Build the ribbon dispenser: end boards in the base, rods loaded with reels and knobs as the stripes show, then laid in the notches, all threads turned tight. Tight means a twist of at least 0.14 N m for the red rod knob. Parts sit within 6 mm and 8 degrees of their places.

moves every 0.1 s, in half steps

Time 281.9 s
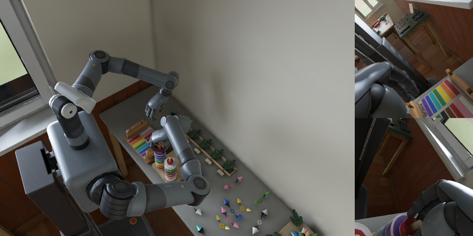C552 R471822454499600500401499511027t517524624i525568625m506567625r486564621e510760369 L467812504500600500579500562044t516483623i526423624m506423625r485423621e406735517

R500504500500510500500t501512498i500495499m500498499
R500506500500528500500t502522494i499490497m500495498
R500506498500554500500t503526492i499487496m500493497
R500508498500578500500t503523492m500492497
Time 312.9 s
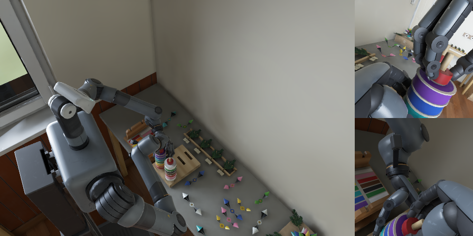C552 R472823454499600500544500590023t514527623i525566624m506568625r486562621e489790347 L474843456476550417404501528052t519489624i526421625m506420624r485428620e393769507

R500500500t504511498i499494499m500495499 L500502500
Rt499500500i500501500m500501500 L500500500
R500496500t499499500r500501500
R502476500500498500500t500499500i500501500m500502500r500503500
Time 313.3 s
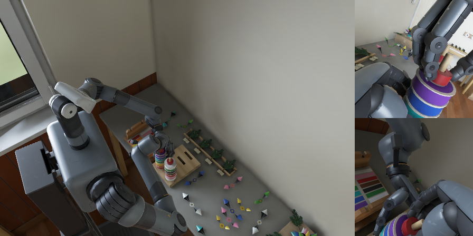C552 R472823454499600500544500590027t513525623i525568625m506570625r486562621e489791347 L474843456476550417404500528051t518489624i526421625m506420625r485428620e392769508

R506454499500496500500t501498500i500502500m500502500r500504500
R523446497496490499500t501495500i500504500m500504500r499506500
R541450498494482499500t502492500i501508500m500507499r499511500
R559466499494474499500m500505499r499511500
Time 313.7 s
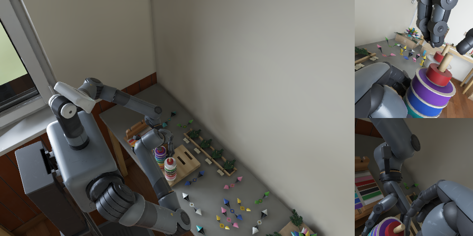C552 R476812454499600498537502593036t514521623i526572625m506574625r485569621e494786348 L474843456476550417404500528051t518489624i526421625m506420625r485428620e392769508

R573478497492466499500t502496500 L500500500
R581484496492464499500 L500490500
R581486496492464499500 L500478498
R580486496492464497500 L500462498t505457487
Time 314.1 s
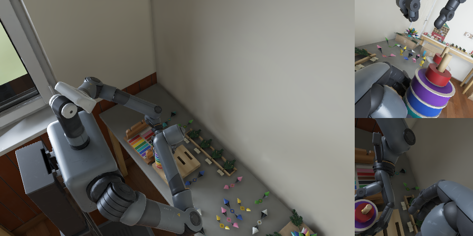C552 R494808453501600492511508599043t516517623i526576625m506577624r485577621e503776345 L474841456476550417404500528051t517489624i526421625m506420625r485428620e392767509

R576486495492466497500 L498448500
R563488496494470499500 L498436502
R549490497494476499500 L499430504502500502500e487450520
R527494498 L498438510507498505500e491444521
